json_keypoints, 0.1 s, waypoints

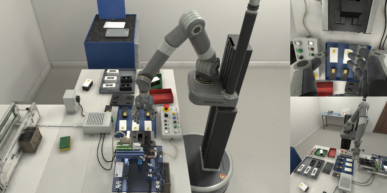R 435 219 179, -1 10 -99, 100 9 0, 59, tips 0 -43 176, 30 40 178, 0 40 178, -30 40 178. Base. Camera 344 1308 1256, 6 -77 -64, -100 -8 0
{"arm": {"points": [435.3, 206.5, 298.1, 395.0, 215.7, 178.7, 474.1, 222.5, 178.9], "thumb": [0.0, -42.6, 175.6], "index": [30.3, 39.9, 177.7], "middle": [0.0, 40.0, 177.7], "ring": [-30.3, 40.2, 177.5]}, "base": [0.0, 0.0, 0.000]}

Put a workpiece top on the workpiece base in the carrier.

{"arm": {"points": [429.5, 183.8, 278.3, 390.0, 195.0, 158.8, 468.6, 201.3, 159.5], "thumb": [0.0, -42.1, 175.3], "index": [30.3, 39.8, 177.7], "middle": [0.0, 39.9, 177.8], "ring": [-30.3, 40.5, 177.6]}, "base": [0.1, 0.0, 0.000]}
